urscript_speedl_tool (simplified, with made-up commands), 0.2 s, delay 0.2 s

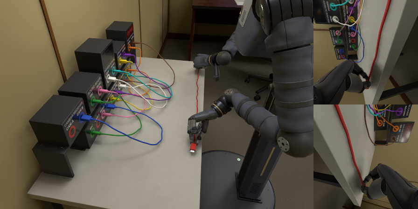R 250 652 1197, 10 65 75, -98 -5 17, 0, tips 15 39 124, 17 56 125, 7 45 63, -10 43 56, -22 42 51. L 144 651 605, -24 65 -72, 96 5 -27, 0, tips 14 -39 125, 16 -55 126, 7 -44 66, -10 -40 59, -21 -39 53. Base. Camera 673, 0 61 79, 100 0 0

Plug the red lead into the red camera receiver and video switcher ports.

right: speedl(in_tool([-0.016, 0.003, -0.019, 0.00, 0.00, 0.00]), a=5)
right: rq_move(254)
right: set_thumb([0.000, 0.000, 0.000])
right: set_index([0.000, 0.000, 0.000])
right: set_middle([0.000, 0.000, 0.006])
right: set_ring([-0.002, -0.002, 0.010])
right: set_little([0.001, 0.000, 0.006])
left: speedl(in_tool([-0.015, -0.004, -0.021, 0.00, 0.00, 0.00]), a=5)
left: rq_move(255)
left: set_thumb([0.000, 0.000, 0.000])
left: set_index([0.000, 0.000, 0.000])
left: set_middle([0.000, 0.001, 0.006])
left: set_ring([0.000, 0.000, 0.000])
left: set_little([-0.002, -0.006, 0.006])
set_base([0.000, 0.000, 0.00])
